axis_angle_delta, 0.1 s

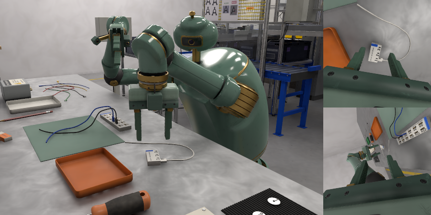R 552 54 209, 24 87 -43, -11 -42 -90, 47. L 554 415 59, -1 -6 -100, -97 25 0, 57. Camera 775 1032 322, -35 -89 -29, -93 37 0

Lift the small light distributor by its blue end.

right position: 0.0 0.0 0.0
left position: 0.0 -0.1 -0.4
